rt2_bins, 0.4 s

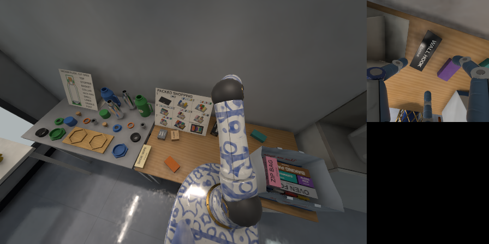R 577 25 155, -1 -1 -100, -24 -97 1, 103, tips 0 -54 147, 55 31 146, -53 30 146. Base. Camera 9 169 848, 55 14 -83, 26 -97 0

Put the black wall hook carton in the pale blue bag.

0 128 128 81 128 128 128 69 128 128 128 128 128 128 128 128 128 128 128 128
